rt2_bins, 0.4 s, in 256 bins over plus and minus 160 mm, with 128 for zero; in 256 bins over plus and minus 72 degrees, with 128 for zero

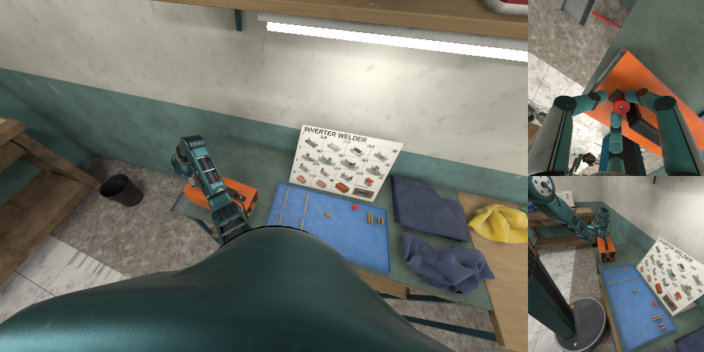R 435 381 147, 0 0 -100, -3 -100 0, 32, tips 0 -24 153, 21 12 152, -21 12 152. Base. Camera 98 13 804, 53 10 -84, 19 -98 0

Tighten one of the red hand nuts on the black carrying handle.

0 127 128 128 128 128 147 228 128 132 126 123 126 126 133 125 126 128 128 128
